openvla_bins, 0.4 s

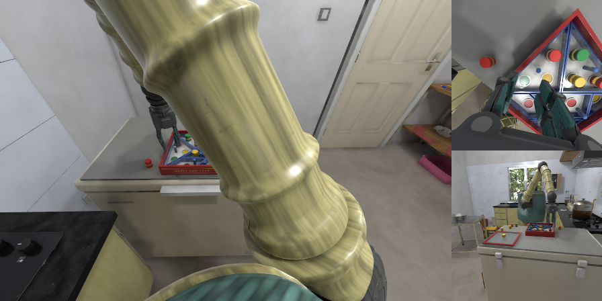R -229 -35 704, 0 76 65, 87 -32 37, 42. Base. Head -43 40. Camera 1387, 0 -77 -64

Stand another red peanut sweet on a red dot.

62 144 121 127 110 113 97 128 128 128 128 128
